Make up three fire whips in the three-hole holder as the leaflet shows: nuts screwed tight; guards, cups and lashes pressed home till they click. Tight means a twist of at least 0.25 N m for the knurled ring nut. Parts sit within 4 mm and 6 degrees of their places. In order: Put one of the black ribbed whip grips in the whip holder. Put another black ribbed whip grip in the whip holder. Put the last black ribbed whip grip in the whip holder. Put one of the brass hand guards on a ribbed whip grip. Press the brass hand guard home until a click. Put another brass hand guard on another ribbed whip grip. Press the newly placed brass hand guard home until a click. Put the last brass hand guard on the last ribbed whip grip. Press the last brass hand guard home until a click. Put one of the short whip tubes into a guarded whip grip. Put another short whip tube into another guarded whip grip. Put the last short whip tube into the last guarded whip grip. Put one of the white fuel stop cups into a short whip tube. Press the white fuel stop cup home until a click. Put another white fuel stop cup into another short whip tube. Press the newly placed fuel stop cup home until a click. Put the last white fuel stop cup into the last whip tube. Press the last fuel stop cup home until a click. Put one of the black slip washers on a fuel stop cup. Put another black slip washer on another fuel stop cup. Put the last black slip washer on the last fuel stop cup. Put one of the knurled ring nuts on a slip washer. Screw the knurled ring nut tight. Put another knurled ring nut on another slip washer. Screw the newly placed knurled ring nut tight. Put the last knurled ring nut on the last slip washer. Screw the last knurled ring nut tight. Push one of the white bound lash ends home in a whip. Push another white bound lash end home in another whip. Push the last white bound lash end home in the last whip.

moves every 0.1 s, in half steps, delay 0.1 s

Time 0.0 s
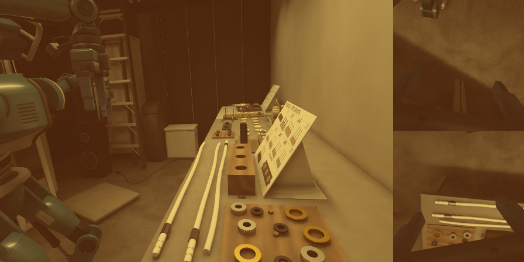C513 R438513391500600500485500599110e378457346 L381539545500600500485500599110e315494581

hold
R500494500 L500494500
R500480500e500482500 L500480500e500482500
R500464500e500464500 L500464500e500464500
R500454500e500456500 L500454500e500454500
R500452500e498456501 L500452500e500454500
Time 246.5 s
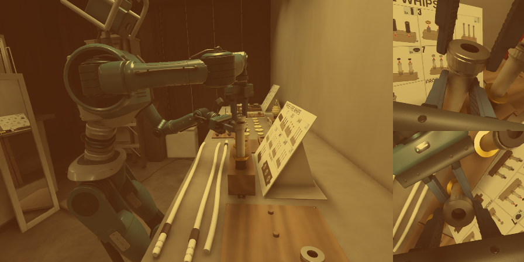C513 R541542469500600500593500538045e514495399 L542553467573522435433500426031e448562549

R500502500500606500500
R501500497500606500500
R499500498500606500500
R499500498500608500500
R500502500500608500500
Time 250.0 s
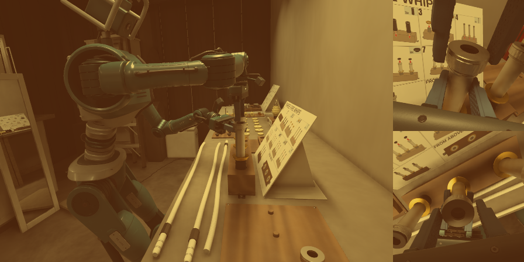C513 R541542469500600500468500405054e514496399 L543553467573522435433500425031e447563549

R500500500500394500500
R500500500500392500500
R500500500500392500500
R500500500499394498500
R500500500499394498500
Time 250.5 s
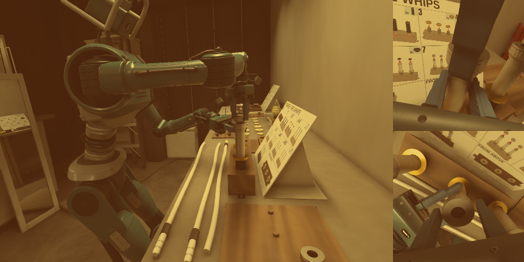C513 R541542469500600500564500423054e514496399 L543553467573522435433500425031e447563549

R500500500500394500500
R500500500500394500500
R500500500500394500500
R500500500500394500500
R500500500500394500500
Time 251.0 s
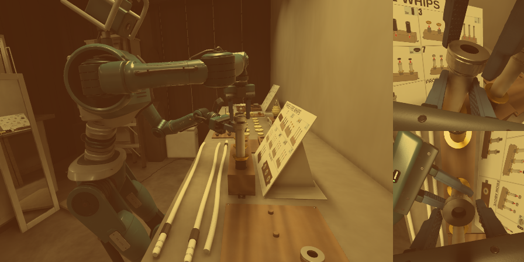C513 R541542469500600500599500514054e514495399 L543553467573522435433500425031e447563549

R500500500499392498500
R500500500499392498500
R500500500500394500500
R500500500500394500500
R500500500500394500500
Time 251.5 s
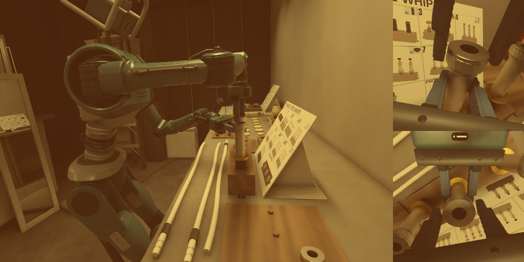C513 R541542469500600500540500592054e514495399 L543553467573522435433500425031e447563549

R500500500500394500500
R500500500500394500500
R500500500499394498500
R500500500499394498500
R500500500500400500500
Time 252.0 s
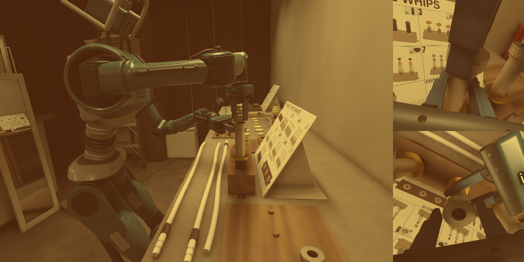C513 R541542469500600500443500582054e514495399 L543553467573522435433500425031e447563549

R500500500500438500500
hold
hold
hold
R500500500500500500460
R500500500500500500460
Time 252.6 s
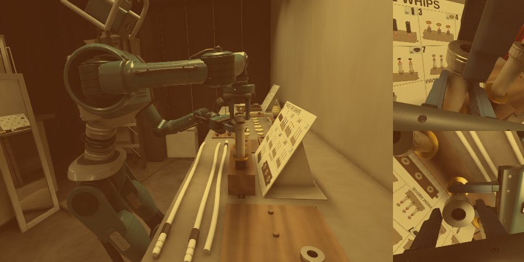C513 R541542469500600500417500555054e514495399 L543553467573522435433500425031e447563549

R500500500500500500460
R500500500500500500490
R500500500500500500490
R500500500500500500490
R500500500500524500500
R500500500500566500500
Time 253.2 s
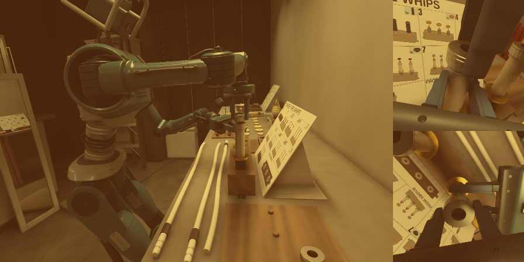C513 R541542469500600500418500557045e514495399 L543553467573522435433500425031e447563549

R500500500500594500500
R500500500501602502500
R500500500501604502500
R500500500501604502500
R500500500501604502500
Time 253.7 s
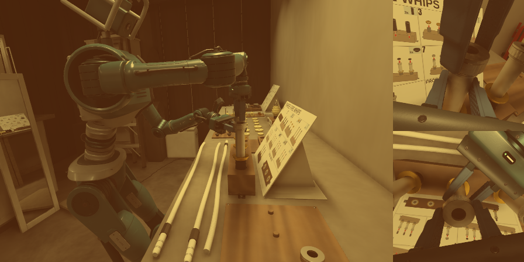C513 R541542469500600500504500600045e514495399 L543553467573522435433500426031e448562549

R500500500500604500500
R500500500500604500500
R502500499500604500500
R502500499500604500500
R501500497500604500500
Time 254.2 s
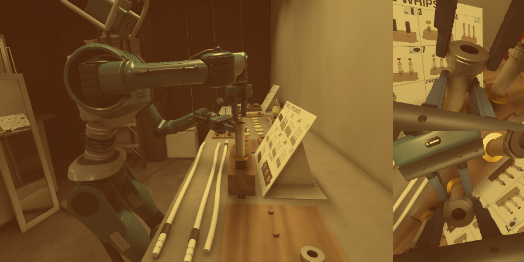C513 R541542469500600500580500560045e514495399 L543553467573522435433500426031e448562549

R499500498500604500500
R499500498500604500500
R499500498500604500500
R499500498500604500500
R499500498501604502500
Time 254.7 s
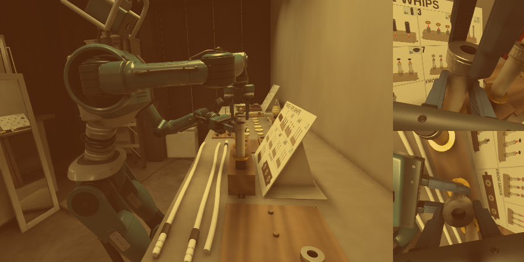C513 R541542469500600500594500465045e514495399 L542553467573522435433500426031e448562549

R500500500501604502500
R500500500500604500500
R497500499500602500500
R497500499500604500500
R499500498501604502500
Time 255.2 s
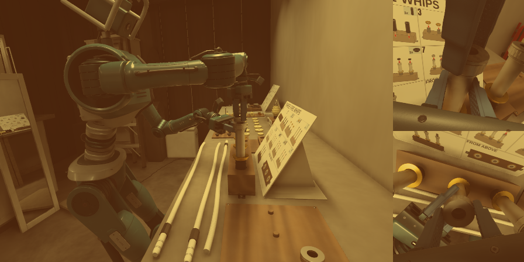C513 R541542469501600499523499403045e514496399 L542553467573522435433500426031e447562549

R500500500501604502500
R500500500500606500500
R500500500502606499490
R500502500502606499490
R500502500500606500490
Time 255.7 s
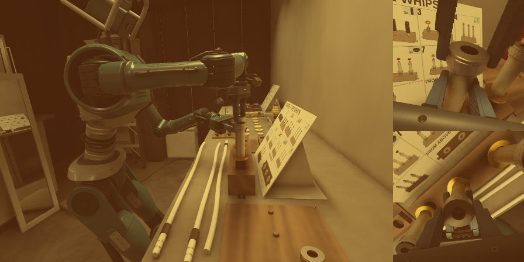C513 R541542469500600500432500427045e514496399 L542553467572522434433500426032e448562549

R500502500500606500500
R498502501501584502500
R500502500501542502500
hold
hold
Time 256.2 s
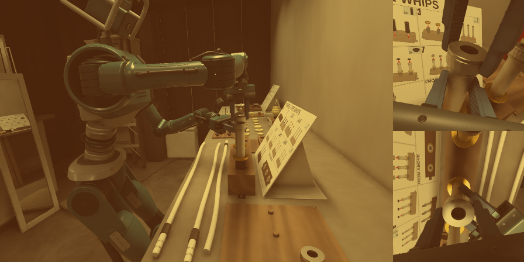C513 R541542469500600500401500485045e514496399 L542553467572522434433500426031e448562550

R498502501500502500519 L501500502500498500529
hold
hold
hold
hold
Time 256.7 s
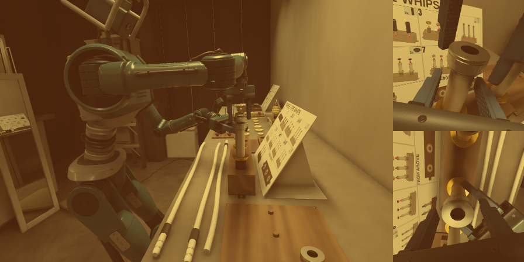C513 R541543469500600500401500486064e514497399 L543553467572522435433500426055e448562550

hold
R502496499
R502482499 L492498506
R501470497500498500500 L482494513
R500468482500486500500 L473492522
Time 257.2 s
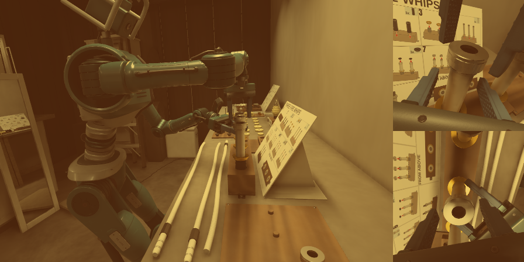C513 R541539468500600500401500485064e514495399 L541553469573522435433500426060e446562551

R505474460500472500500 L469490531500498500500
R507476434500466500500 L461488551500492500500
R509478415500464500500 L454486570500486500500
R508484404500464500500 L462490581500482500500e428486540
R510494399498466501500 L482496585500482500500
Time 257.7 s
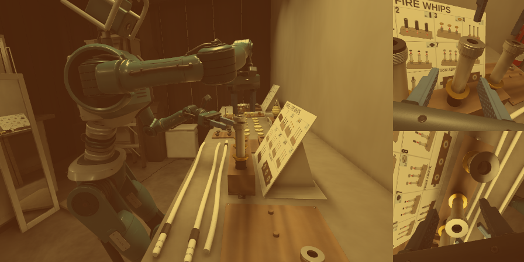C513 R542533452501600500409501459064e512493387 L531550482577522441439500421060e434561558

R511504401498466501500 L509500585499484498500
R512510403500464500500 L528502580499488498500
R512516407500464500500 L532502564500492500500
R511522410500464500500 L527500545500494500500
R511530414498464501500 L516500523
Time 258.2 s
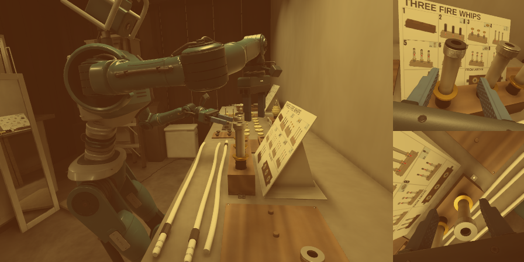C513 R545535425500600500428500431064e505495366 L534550503584522450448500414060e426554568

R511536419498466501500
R508542422500466500500
R509544424499464498500
R508548427499464498500
R510550430500464500500e468506467
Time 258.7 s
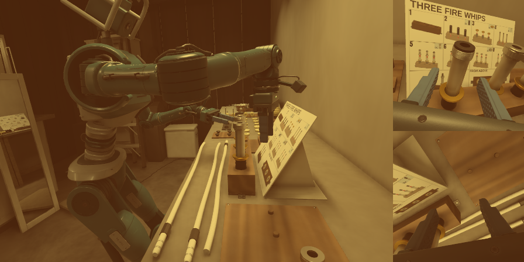C513 R548548401500600500458500409064e493500350 L536550505584521451449500414060e427553569

R510554430500464500500
R510554430500464500500
R510556430500466500500
R510558430499466498500
R510558430499464498500
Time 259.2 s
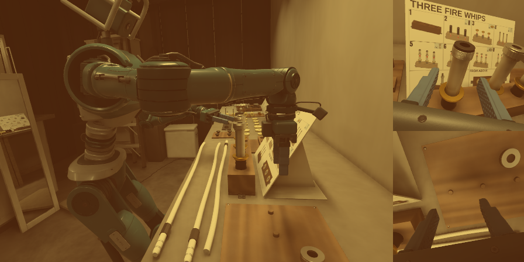C513 R551563381500600500491500400064e486503344 L536550505584521451449500414060e427553569

R509556428500464500500
R510556426500464500500
R511554423499464498500
R512552420499464498500
R512550420499466498500
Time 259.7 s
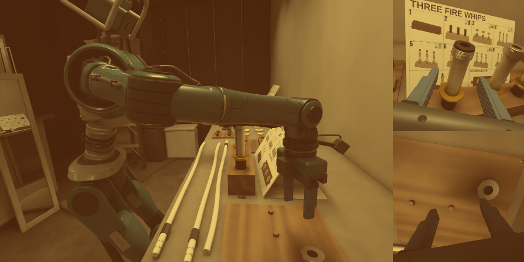C513 R553577362500600500522500402064e483507342 L536550505584521451449500414060e427553569

R511540432499472498500
R508526449500480500500
R503512474500488500500
R500504491
hold
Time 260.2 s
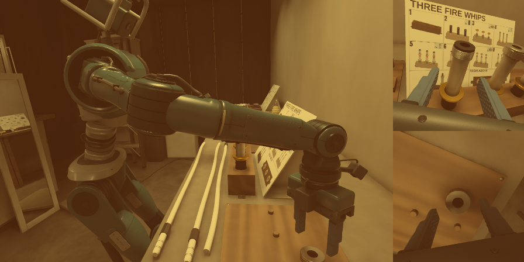C513 R555585348500600500541500409064e483510343 L536550505584521451449500414060e427553569

hold
R498524501 L515504490
R496548502 L532508480
R496552502 L543512474
R499540503 L545512473
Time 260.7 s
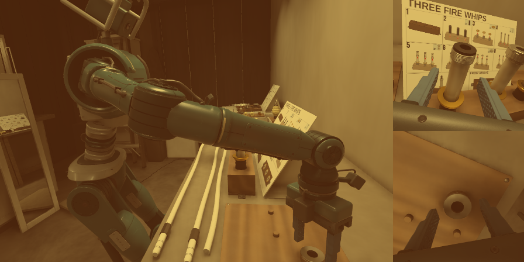C513 R554592348500600500541500409064e483512344 L540551502584521450449500414060e430555567

R498522501 L537510480
R500508500 L526508485
L513504491
Le507496501
hold
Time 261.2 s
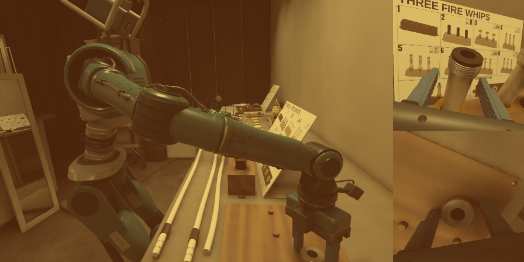C513 R554596348500600500541500409064e484514345 L548553497584522450449500414060e438559560

hold
R500500500500502500460 L500500500500500500460
R500500500500502500460 L500500500500500500460
R500500500500500500460 L500500500500500500460
R500500500500498500460 L500500500500500500460
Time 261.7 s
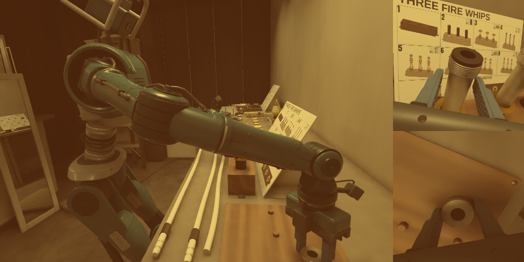C513 R554596348500600500540500408046e484514345 L548553497584521450449500414038e439558561

R500500500500500500490 L500500500500500500462
R500500500500500500490
R500498500500500500490
R500490500
R500478504500498500500
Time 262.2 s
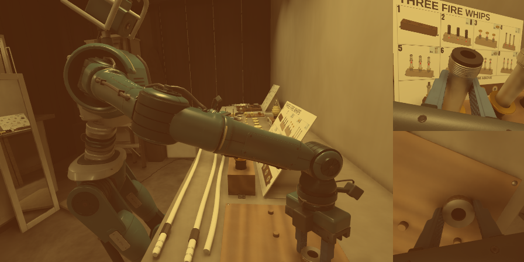C513 R554596348500600500540500409045e484514345 L548553497584522450449500414032e439558561

R501464524500486500500
R502450548500474500500
R503440568500470500500
R502436581500472500500
R504438589500472500500
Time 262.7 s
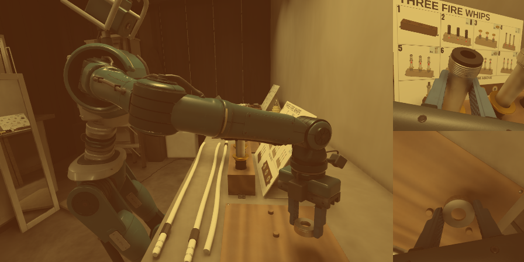C513 R555581363501600500559499419045e484509344 L548553497584521450449500414032e439558561

R502440590500472500500e522478513
R502440590501472502500
R502440590501472502500
R503442592500472500500
R503444592500472500500
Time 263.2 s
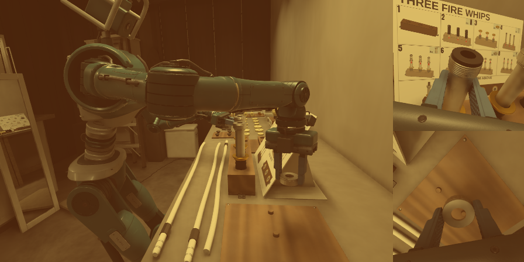C513 R556566386500600500577500436045e490505348 L548553497584521450449500414032e439558561

R502446593500472500500
R502446593500470500500
R502448595500470500500
R501450596500470500500
R501452596500470500500
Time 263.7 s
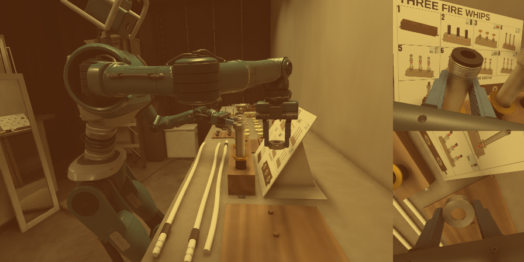C513 R556551412500600500592500460045e500501359 L548553497584521450449500414032e439558561

R500454598500468500500
R498456599500468500500
R499460601500468500500
R497464602500468500500
R495466603502466499500
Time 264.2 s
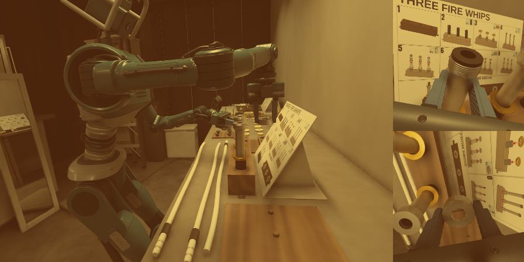C513 R556539440500600499599500490045e510495379 L548553497584521450449500414032e439558561

R493472604502466499500
R493478604500466500500
R490484606500466500500
R486490607502466499500
R484496606501468497500
